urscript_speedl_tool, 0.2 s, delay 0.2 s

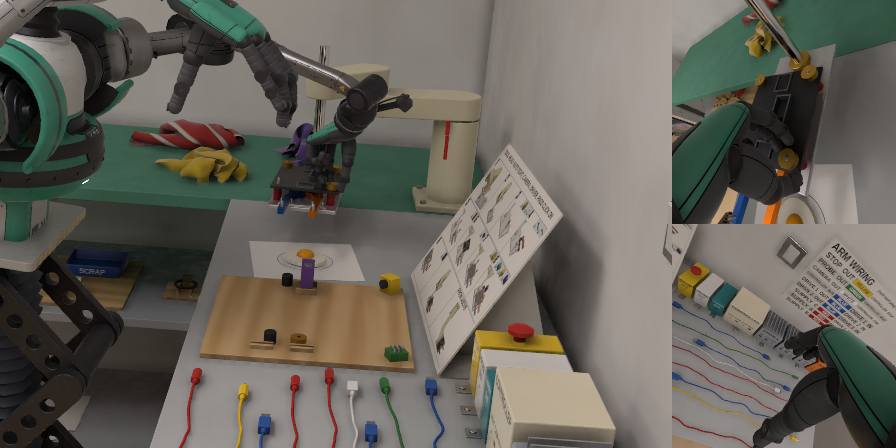R -93 257 1175, 0 100 0, 100 0 -7, 96, tips 15 -12 123, 21 106 124, 4 106 125, -13 107 122, -28 104 102. L 41 581 2066, 0 100 0, 55 0 -83, 33, tips 16 -23 124, 24 -70 125, 6 -71 125, -10 -40 66, -21 -39 59. Base. Camera 713, 2 31 95, 100 -8 0

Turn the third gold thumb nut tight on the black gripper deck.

speedl(in_tool([0.000, 0.000, 0.000, 0.00, 0.00, 0.00]), a=5) # right
rq_move(0) # right
set_thumb([0.000, 0.000, 0.000]) # right
set_index([0.000, 0.000, 0.000]) # right
set_middle([0.000, 0.000, 0.000]) # right
set_ring([0.000, 0.000, 0.000]) # right
set_little([0.000, 0.000, 0.000]) # right
speedl(in_tool([-0.008, -0.010, 0.001, 0.00, 0.00, 0.00]), a=5) # left
rq_move(168) # left
set_thumb([0.000, 0.000, 0.000]) # left
set_index([0.000, 0.000, 0.000]) # left
set_middle([0.000, 0.000, 0.000]) # left
set_ring([0.000, 0.000, 0.000]) # left
set_little([0.000, 0.000, 0.000]) # left
set_base([0.000, 0.000, 0.00])
